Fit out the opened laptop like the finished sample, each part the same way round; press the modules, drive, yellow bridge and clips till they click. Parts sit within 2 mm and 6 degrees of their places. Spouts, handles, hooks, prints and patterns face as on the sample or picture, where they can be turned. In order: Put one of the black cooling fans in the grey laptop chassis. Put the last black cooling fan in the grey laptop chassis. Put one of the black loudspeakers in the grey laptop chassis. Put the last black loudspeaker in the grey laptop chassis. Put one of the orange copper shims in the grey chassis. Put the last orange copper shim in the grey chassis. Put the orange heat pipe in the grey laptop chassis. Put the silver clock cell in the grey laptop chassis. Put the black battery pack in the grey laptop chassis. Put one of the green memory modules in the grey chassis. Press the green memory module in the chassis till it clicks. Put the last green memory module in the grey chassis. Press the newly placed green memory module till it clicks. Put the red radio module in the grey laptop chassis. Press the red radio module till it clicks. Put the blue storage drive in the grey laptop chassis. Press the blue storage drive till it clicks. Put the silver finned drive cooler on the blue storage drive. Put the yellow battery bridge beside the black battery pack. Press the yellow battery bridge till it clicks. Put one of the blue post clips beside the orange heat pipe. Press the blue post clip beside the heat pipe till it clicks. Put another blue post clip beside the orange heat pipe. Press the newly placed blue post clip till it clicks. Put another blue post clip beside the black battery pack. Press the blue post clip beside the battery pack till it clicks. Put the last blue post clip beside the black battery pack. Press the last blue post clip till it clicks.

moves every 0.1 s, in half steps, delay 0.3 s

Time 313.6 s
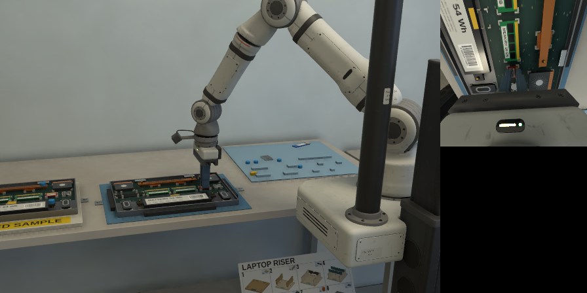C517 R490649623498600501471499596010e539516595

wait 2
R500528500
R500518500
R500496500
R502470504500500498520
R515446519
R530442536500498500500
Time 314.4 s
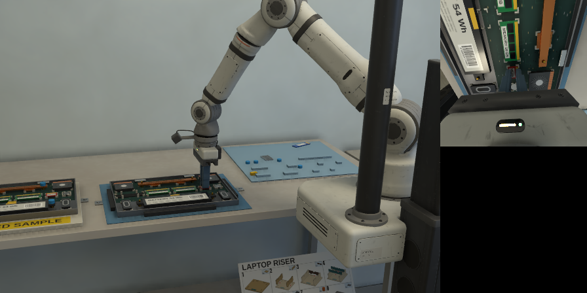C517 R490649623499600501471499596010e540516595

R548464561500494500500
R563484584500492500500
R574494600500490500500
R578498606500490500500
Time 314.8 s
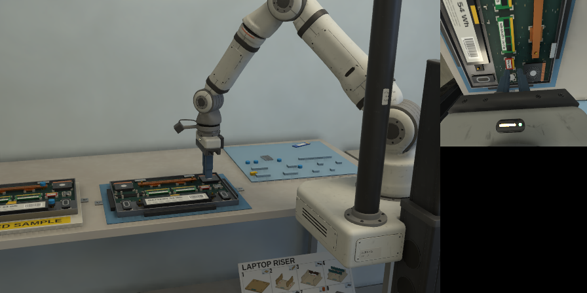C517 R492642626499600501471499596016e545511595

R580502605500490500500
R580502605500490498500
R580500605500490498500
R578498606502490500500
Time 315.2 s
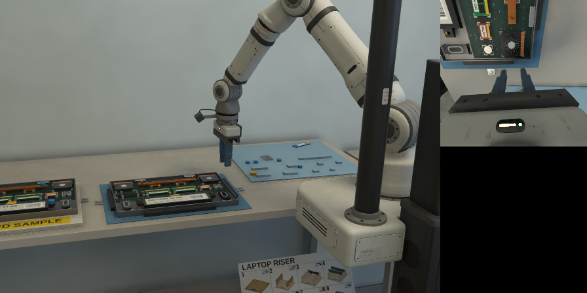C517 R505638644499600500465499594030e554509605

R580500605502490500500
R580500607502490500500
R580500605500492498500
R578498606500492498500
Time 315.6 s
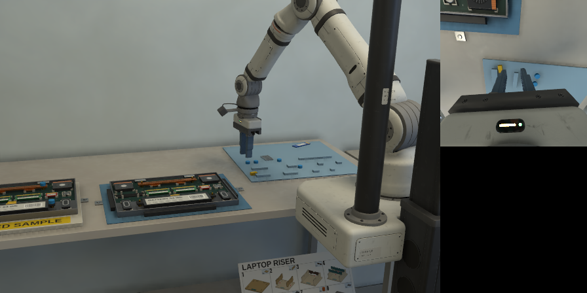C517 R524638670499600499457500590030e563512617

R578500606500490500500
R580500605502490500500
R580500605502490500500
R578500606502490498500
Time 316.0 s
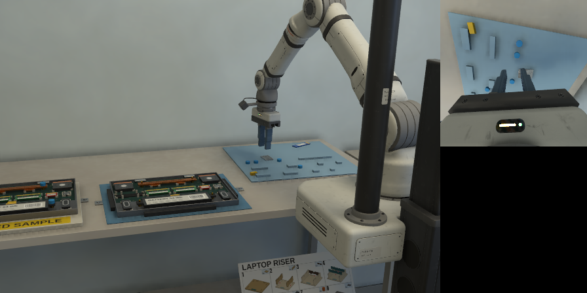C517 R541638692500600499451501587030e572519628

R578500606500490498500
R578502606500490500500
R576512602500492500500
R572522592502492500500
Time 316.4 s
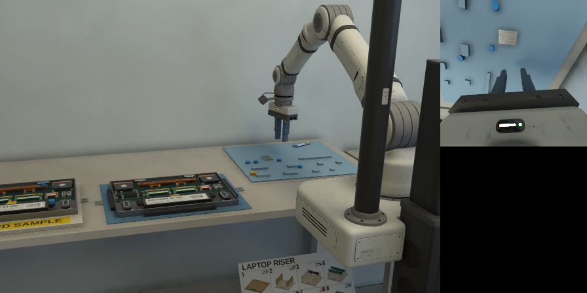C517 R556638712499600499445500584030e581529640

R554528571502494500500
R535528548502496500500
R516522525
R507512512
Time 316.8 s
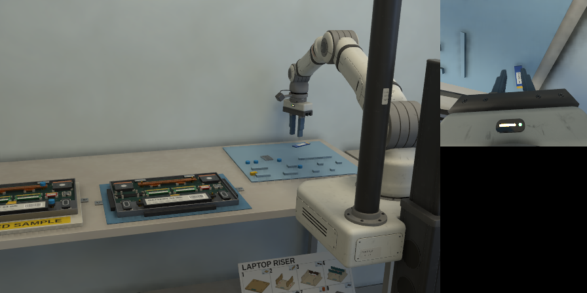C517 R574641736500600498439501579030e589549651

hold
hold
hold
hold
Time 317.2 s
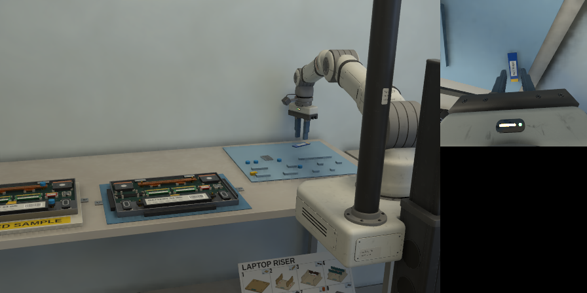C517 R579645743500600499438501578030e592561655

hold
R500504498
R500508498
R500514500
R500522500
R500528500
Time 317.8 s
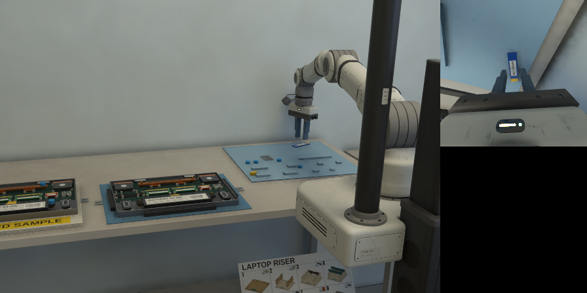C517 R579646743500600499438500578030e592561655

R500526500
R500518500
R500510500
hold
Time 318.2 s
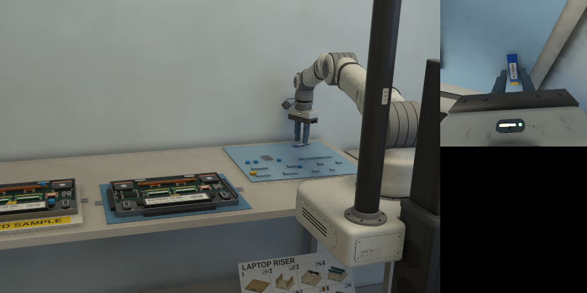C517 R579650743500600499438500578030e592564655

hold
R500502500500500500485
hold
hold
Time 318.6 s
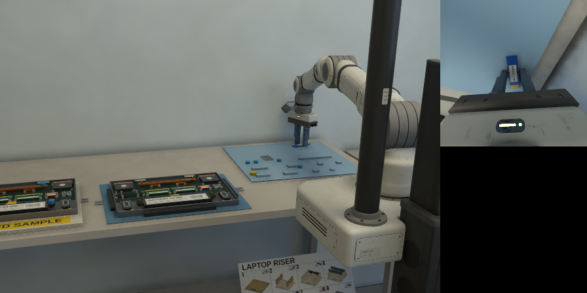C517 R579652743500600499438500578030e592565655

hold
hold
hold
R502496498500500500493
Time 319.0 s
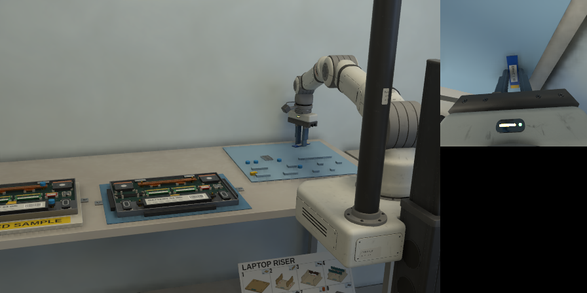C517 R579652743500600500438500578021e592565655

R500486498500500500504
R496462494
R485444487
R468436470500502500500
R451444453500504500500
R434462436500506500500
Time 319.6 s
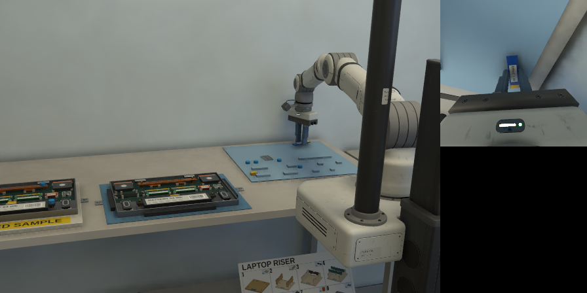C517 R579649743500600500438500578021e591562655

R424482426498506500500
R417494423498506500500
R417498423500506500500
R419498423500506500500
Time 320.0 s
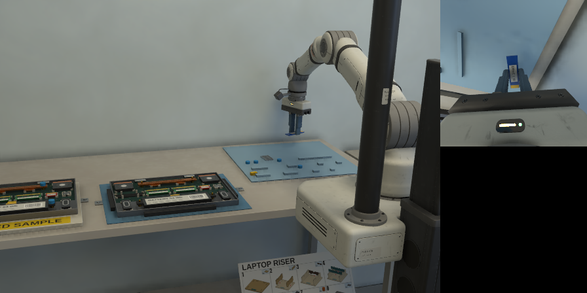C517 R569638734500600500440500580021e587544649

R419500423500506500500
R419500425498506500500
R417500425498506500500
R417498423500506500500
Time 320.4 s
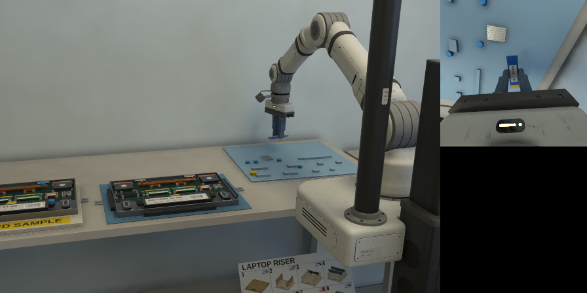C517 R552637717500600500444500583021e578532640

R419498423500506500500
R419500423500506500500
R419500425500506502500
R419500425498506500500
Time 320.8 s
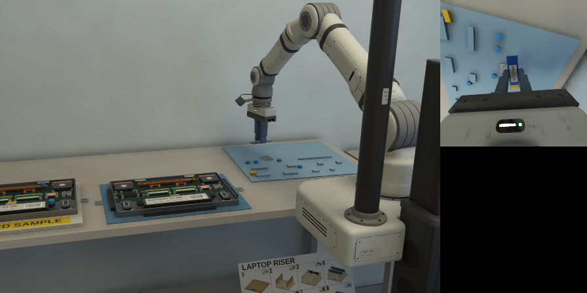C517 R535637701500600500447500585021e568525632

R419498425498508500500
R417500423500508500500
R417500423500506500500
R419500423500506500500
